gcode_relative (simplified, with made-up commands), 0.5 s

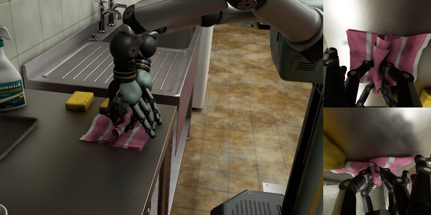R 582 346 34, 4 65 -76, -100 7 1, 0, tips 0 -15 146, 23 84 142, 0 3 148, -23 84 142. L 586 416 37, 1 1 -100, 100 -8 1, 0, tips 0 13 145, 23 -89 140, 0 -5 147, -23 -78 145. Camera 381 1247 529, 11 -89 -45, -99 -14 4

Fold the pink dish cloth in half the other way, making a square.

T1 G91 G1 X-0.8 Y-0.2 Z-0.9 A-0.1 B0.3 C0.0 S0.0
T2 G91 G1 X-0.6 Y-0.5 Z-0.6 A0.0 B0.0 C0.0 S0.0
